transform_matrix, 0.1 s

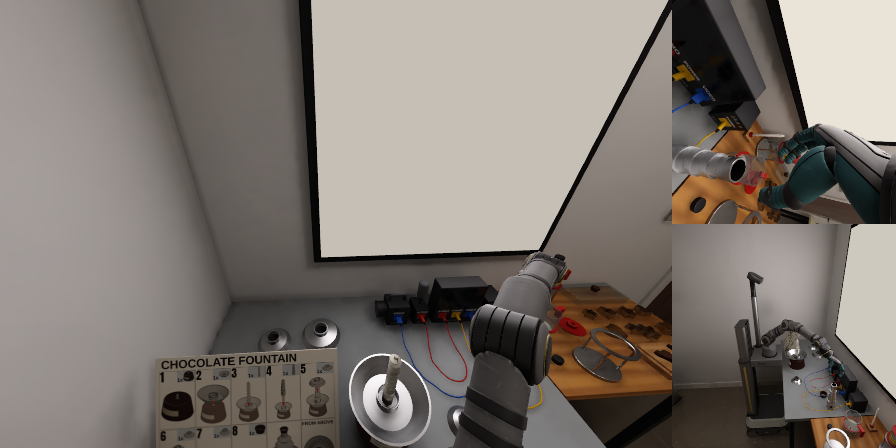R 497 -477 277, -15 -53 -84, 97 -26 0, 44, tips 13 11 105, 18 67 105, 3 67 105. Base. Camera 31 153 784, 88 -5 -47, -6 -100 0
matrix: 0.218 0.965 -0.145 0.497 0.809 -0.262 -0.526 -0.477 -0.546 -0.003 -0.838 0.277; gripper: 0.044; thumb: 0.013 0.011 0.105; index: 0.018 0.067 0.105; middle: 0.003 0.067 0.105
base: 0.000 0.000 0.000

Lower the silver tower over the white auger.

matrix: 0.218 0.965 -0.145 0.496 0.809 -0.262 -0.526 -0.477 -0.546 -0.002 -0.838 0.275; index: 0.018 0.068 0.105; middle: 0.003 0.068 0.105
